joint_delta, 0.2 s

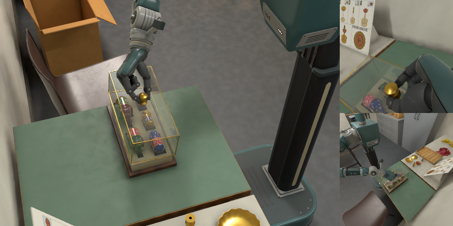R joints 84 51 -107 116 50 -18 85, 489 22 166, -16 66 -73, 96 29 6, 4, tips 16 34 124, 16 60 124, 6 45 63, -10 43 56, -22 42 51. Torso joints 703. Base. Camera 695 889 1079, -21 -64 -74, -95 31 0

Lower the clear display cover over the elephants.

R491499504498492500502496t503515495i503487495m500500500r500501499l500500500 B500500500
